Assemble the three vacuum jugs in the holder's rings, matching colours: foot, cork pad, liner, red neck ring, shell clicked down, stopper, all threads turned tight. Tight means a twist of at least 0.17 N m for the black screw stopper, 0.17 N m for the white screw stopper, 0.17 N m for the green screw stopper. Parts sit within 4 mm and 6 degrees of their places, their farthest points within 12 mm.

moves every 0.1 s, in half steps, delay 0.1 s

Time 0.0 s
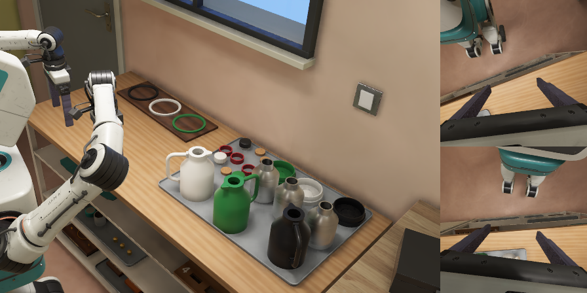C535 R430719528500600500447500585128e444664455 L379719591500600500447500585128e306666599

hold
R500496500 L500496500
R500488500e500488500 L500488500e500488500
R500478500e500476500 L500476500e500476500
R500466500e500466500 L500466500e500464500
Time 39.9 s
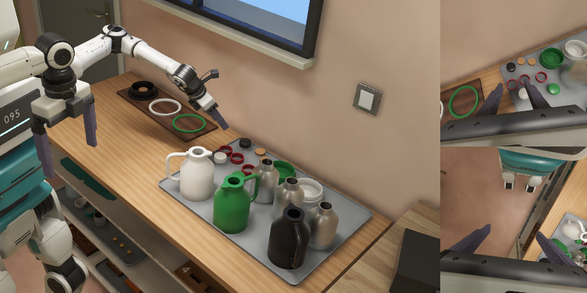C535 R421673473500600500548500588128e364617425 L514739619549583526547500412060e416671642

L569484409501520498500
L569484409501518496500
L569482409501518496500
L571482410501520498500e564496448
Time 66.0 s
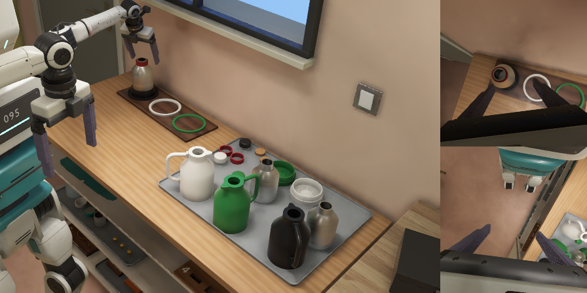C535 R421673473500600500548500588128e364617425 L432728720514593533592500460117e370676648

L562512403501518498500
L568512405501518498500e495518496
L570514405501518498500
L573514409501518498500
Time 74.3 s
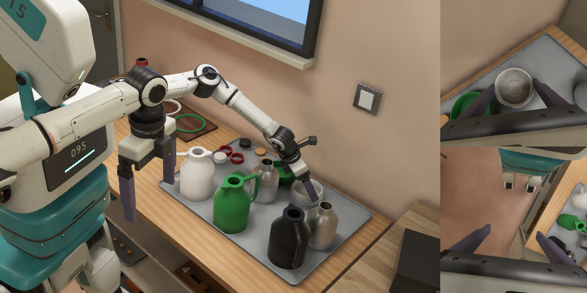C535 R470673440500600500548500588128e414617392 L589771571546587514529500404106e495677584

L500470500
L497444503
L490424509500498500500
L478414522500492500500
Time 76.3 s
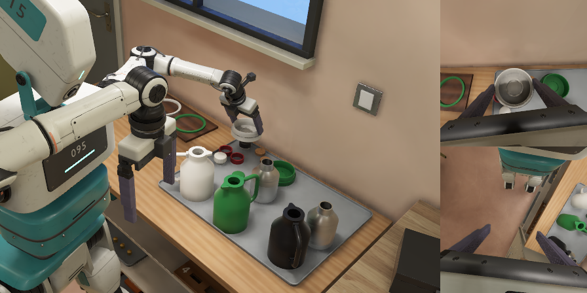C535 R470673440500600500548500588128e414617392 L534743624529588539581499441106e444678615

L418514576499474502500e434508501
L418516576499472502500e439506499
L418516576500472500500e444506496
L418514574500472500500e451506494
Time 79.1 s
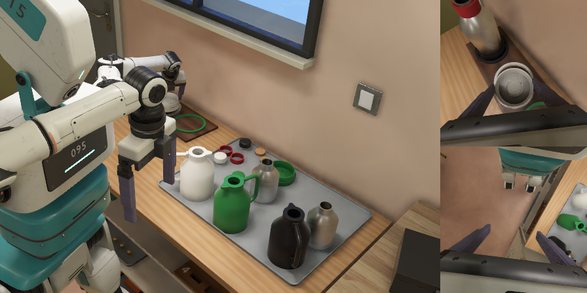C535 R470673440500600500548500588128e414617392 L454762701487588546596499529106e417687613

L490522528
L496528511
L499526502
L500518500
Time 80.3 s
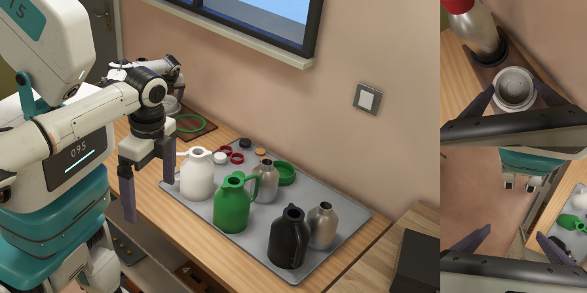C535 R470673440500600500548500588128e414617392 L452769707486588546596500529120e425690613

hold
L501496498
L500486500
L500474500
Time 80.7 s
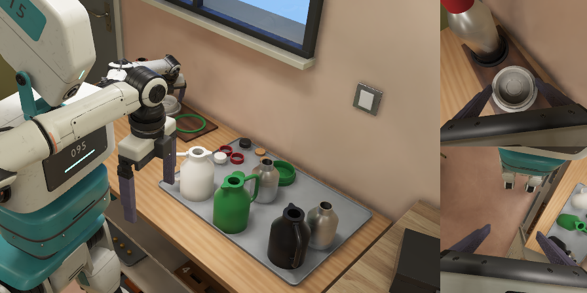C535 R470673440500600500548500588128e414617392 L452769707486588545596500529121e425691613

L504460495500502500500
L514452490500504500500
L536462474500510500500
L561478457500514500500e480492497
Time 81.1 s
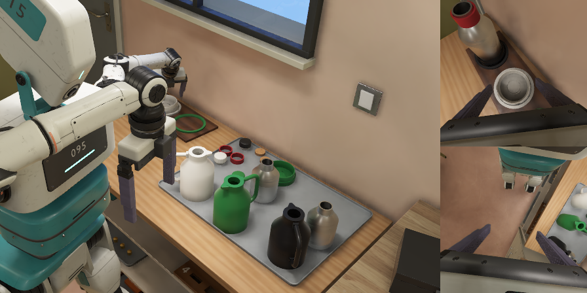C535 R470673440500600500548500588128e414617392 L454760705487588546596500527121e421686614

L577492446500518500500e488500498
L587498441500522500500e496502499
L589502437500522500500
L589502437500522500500
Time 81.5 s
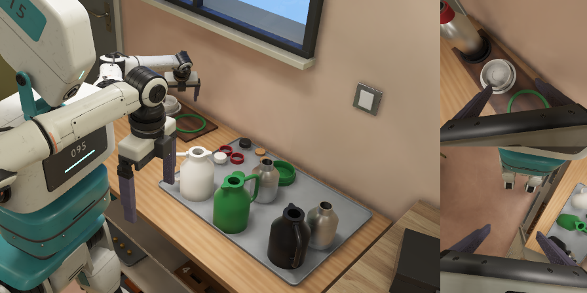C535 R470673440500600500548500588128e414617392 L469758694493588548599500515121e418685614

L589502437500522500500
L591502438498522499500e526502505
L589504435498522499500e532506505
L591504436498522499500e537504504
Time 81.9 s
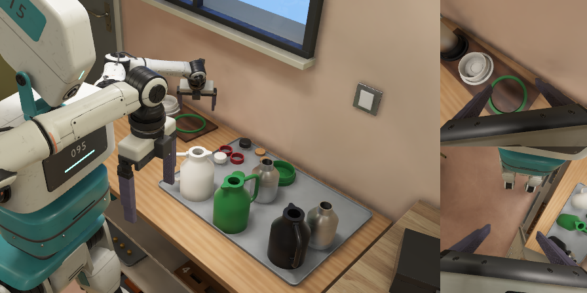C535 R470673440500600500548500588128e414617392 L490759678502588548600500496121e422684615

L591502438500522500500e539498505
L589502437500522500500e545498505
L589502435500522500500e550500502
L589502435498522499500
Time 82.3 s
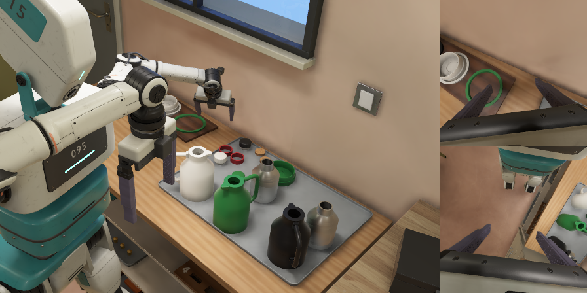C535 R470673440500600500548500588128e414617392 L510759664510588547598500480121e431684615

L589504435498522499500
L589504435500522500500e560492497
L589502435500522500500e561492493
L589502435498522499492e566484491
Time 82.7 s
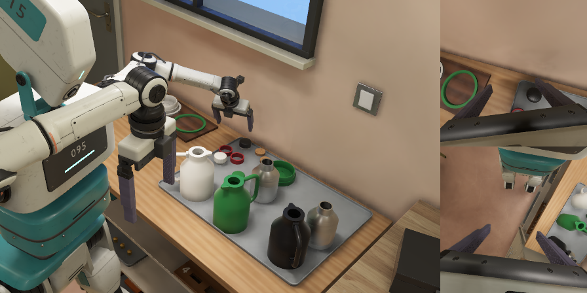C535 R470673440500600500548500588128e414617392 L529760649517588545593500464121e443683615

L589502437498522499500e570476488
L584504440500522500500e571470484
L570510448501518498500e565466482
L553516461501514498492e554472482
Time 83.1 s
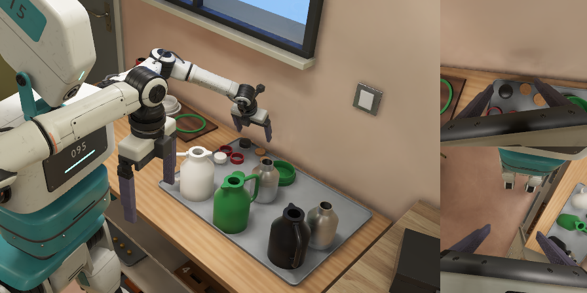C535 R470673440500600500548500588128e414617392 L545761637523588542587500451114e459678612

L529524478e537484485
L511526491498502499492
L503516499
L500504500500502500492
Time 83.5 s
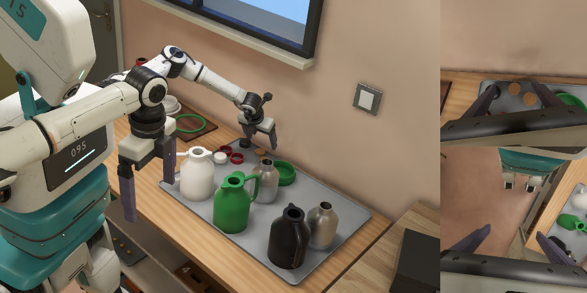C535 R470673440500600500548500588128e414617392 L553766631526588540584500446098e468674608

hold
L499500502500500500492
hold
L500500500500500500492
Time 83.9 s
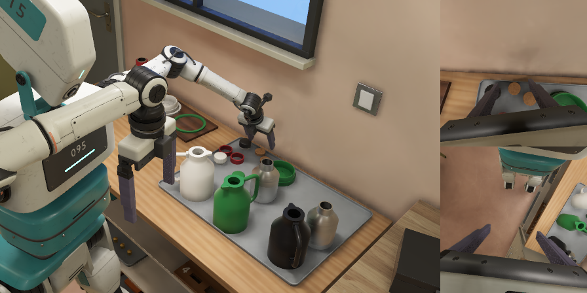C535 R470673440500600500548500588128e414617392 L553766631526588540584500445082e468674608

hold
L500500500500500500492
L500500500500500500475
L498508499
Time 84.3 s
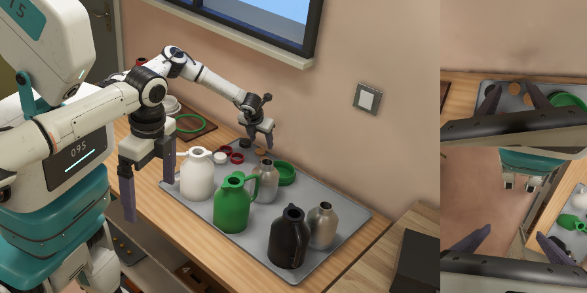C535 R470673440500600500548500588128e414617392 L553766631527588540584500445056e468674608

L498518499
L499530502
L500538500
L498534499
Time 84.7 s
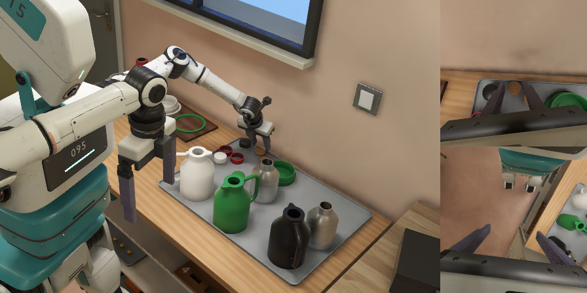C535 R470673440500600500548500588128e414617392 L553771631526588540584500445049e470673607

L501524498
L500514500
hold
L500500500
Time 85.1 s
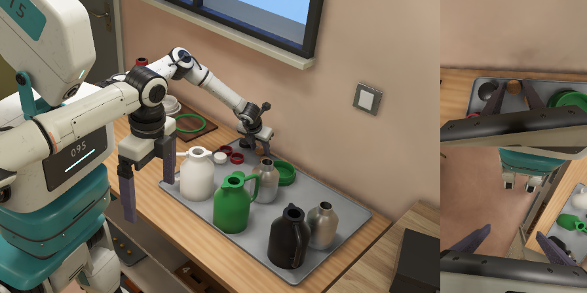C535 R470673440500600500548500588128e414617392 L553775631526588540584500445049e473673605

L501500498500500500487
hold
L500500500
hold
hold
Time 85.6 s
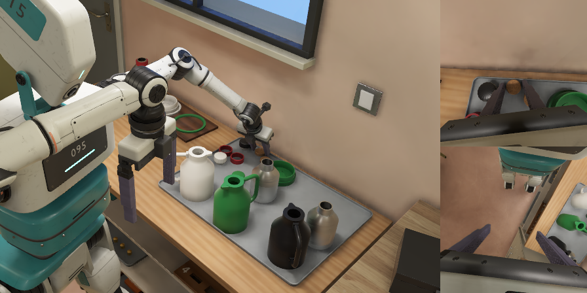C535 R470673440500600500548500588128e414617392 L553775631526588540584500445049e473673605

hold
L500500500500500500495
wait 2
L500486500500500500504
L498470499
L494448504500498500500
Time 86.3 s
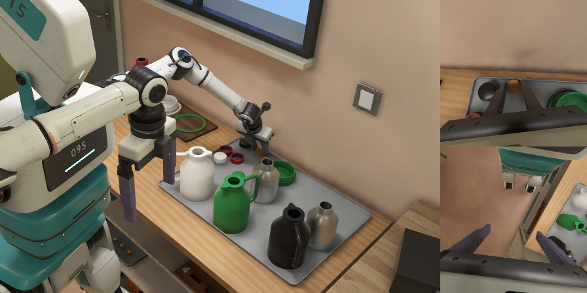C535 R470673440500600500548500588128e414617392 L553774631526588540584500445040e473673605

L486434510500496500500
L467444523500492500500
L446464541500486500500
L426482555500482500500
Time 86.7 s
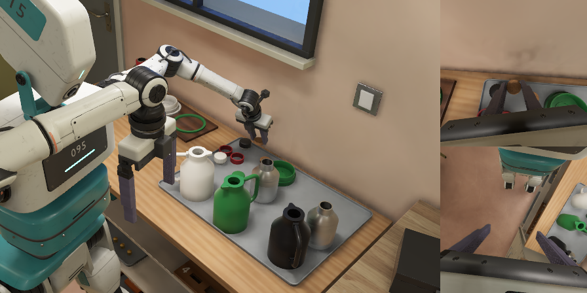C535 R470673440500600500548500588128e414617392 L549762634525588541585500448040e463674610

L416492562499480502500
L410496567500478500500
L410498567500476500500
L408500566500478500500
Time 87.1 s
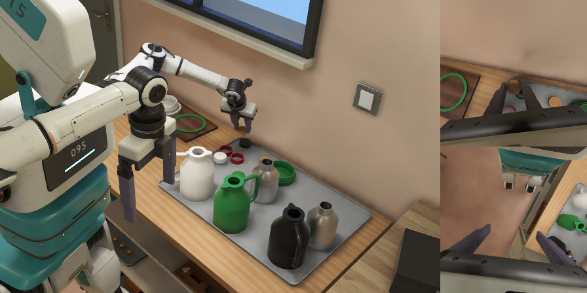C535 R470673440500600500548500588128e414617392 L532759647519588544592499461040e449674615

L411498565499478502500e439502505
L409498564499478502500e446504503
L411498565502476501500e451500500
L408498566502476501500e454496499
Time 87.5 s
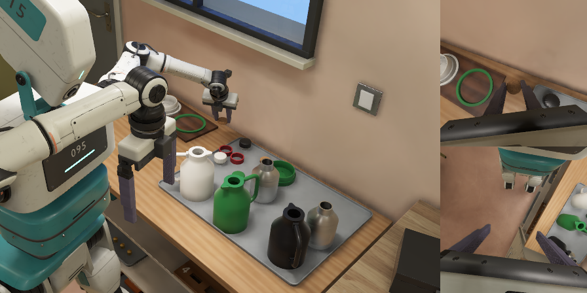C535 R470673440500600500548500588128e414617392 L512759662511588546597500477040e436675616

L408498566500478500500e454500497
L411498565500478500500e461500497
L411498565500478500500e465504497
L411498565502478501500
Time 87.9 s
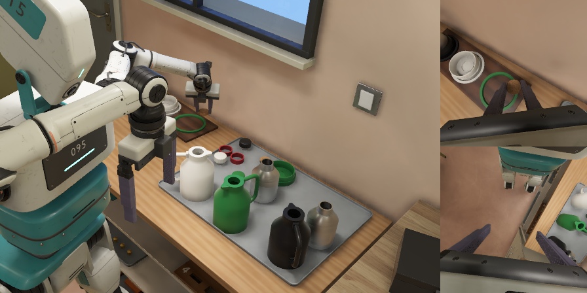C535 R470673440500600500548500588128e414617392 L493759676503588548600500494040e426674616

L409496564502478501500
L409496564500478500500
L409496564500478500500e488510498
L411496563502478501500e492512497
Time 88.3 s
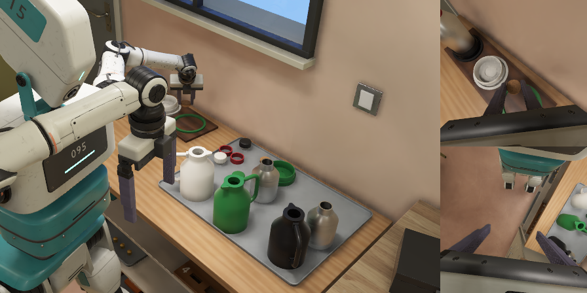C535 R470673440500600500548500588128e414617392 L473758691495588548599500511040e421674615

L414496560502478501500e504512501
L430498550500482500500e512510502
L450504536500488500500e514512503
L472516520501494503500e513516500
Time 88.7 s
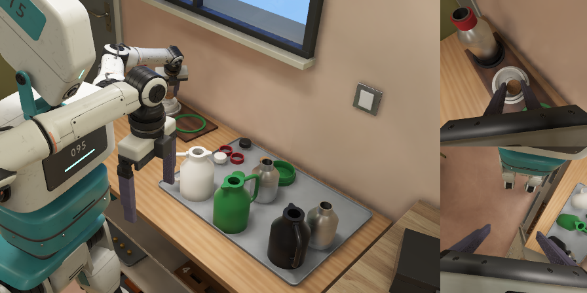C535 R470673440500600500548500588128e414617392 L456757704488588546596499526040e421677615

L489522507
L499516502
hold
hold
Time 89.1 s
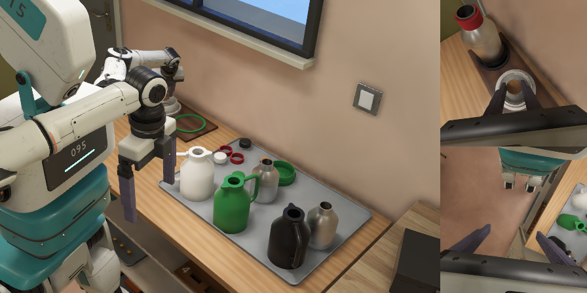C535 R470673440500600500548500588128e414617392 L452761707486588546596500529040e423680615

hold
L502502501
L502508501
L502518501
L500526500
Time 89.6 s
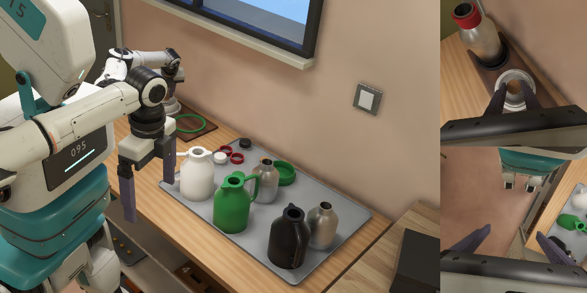C535 R470673440500600500548500588128e414617392 L452762707486588546596500529040e423681615

L500534500
L502540501
L500532500
L500520500
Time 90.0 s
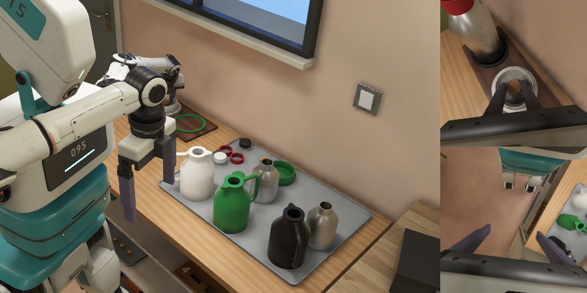C535 R470673440500600500548500588128e414617392 L452769707486588546596500529040e426685615

L500510500
L500504500
hold
hold
L500502500498500499515
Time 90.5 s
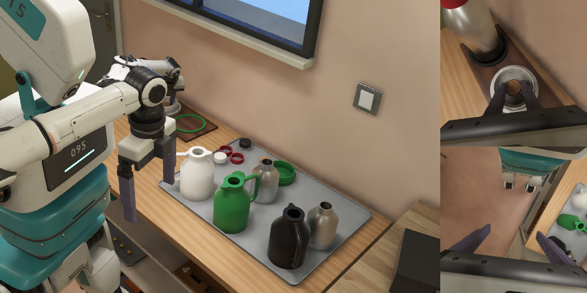C535 R470673440500600500548500588128e414617392 L452771707486588546596500529040e427687615

hold
hold
hold
L500494500
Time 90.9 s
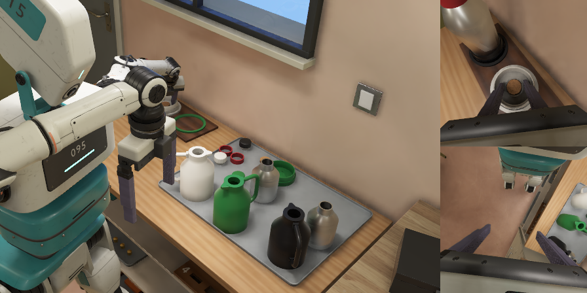C535 R470673440500600500548500588128e414617392 L452772707486588546596500529055e427687615

L500480500
L499462497
L502446494
L515446480500504500500
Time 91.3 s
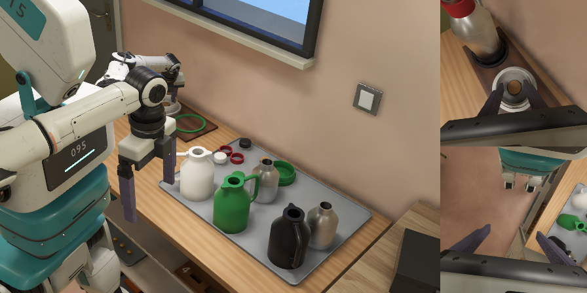C535 R470673440500600500548500588128e414617392 L452766707486588546596500529055e426684615

L534460456500510500500e455468495
L551472435498516499505
L562478422498520499500
L567482415498520499500
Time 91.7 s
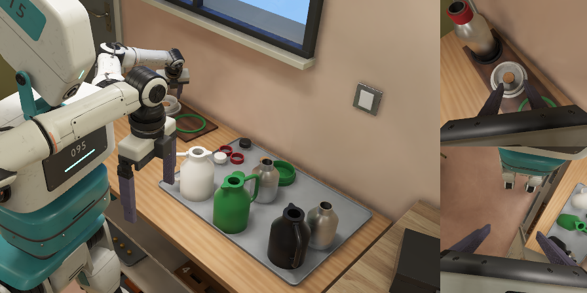C535 R470673440500600500548500588128e414617392 L461757696491588546598500520055e417676615

L567482413496520499500
L569482414496522501500e491484497
L569482414496522501500e495490496
L570484412496522499500e502492501
